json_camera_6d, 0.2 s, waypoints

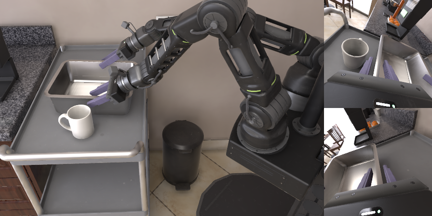R -247 -192 1214, -83 44 34, 4 -56 83, 38. L -249 -34 1026, -82 32 47, 4 -79 61, 38. Camera 1573, 0 -77 -64
{"right": {"position": [-0.247, -0.192, 1.214], "rotation": [-0.554, -0.704, -0.445, 0.040, -0.556, 0.830], "gripper": 0.038}, "left": {"position": [-0.249, -0.034, 1.026], "rotation": [-0.568, -0.518, -0.640, 0.036, -0.792, 0.610], "gripper": 0.038}}

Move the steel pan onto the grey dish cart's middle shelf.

{"right": {"position": [-0.252, -0.190, 1.216], "rotation": [-0.546, -0.707, -0.449, 0.035, -0.555, 0.831], "gripper": 0.038}, "left": {"position": [-0.253, -0.033, 1.029], "rotation": [-0.563, -0.520, -0.642, 0.039, -0.793, 0.608], "gripper": 0.038}}
